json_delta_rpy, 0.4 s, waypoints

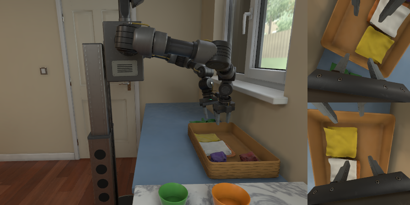R 590 -73 936, 5 16 -99, 98 16 7, 55. L 570 50 936, 11 -22 -97, -98 -16 -8, 55. Base. Camera 89 -1073 1299, 10 97 -22, 99 -10 -2

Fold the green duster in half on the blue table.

{"right": {"position": {"x": -0.1, "y": -0.5, "z": 0.2}, "rotation": {"roll": 0.0, "pitch": -0.1, "yaw": 0.0}}, "left": {"position": {"x": -0.7, "y": -0.7, "z": 0.0}, "rotation": {"roll": 0.0, "pitch": 0.0, "yaw": 0.4}}, "base": {"forward": 0.0, "left": 0.0, "turn_left": 12.5}}
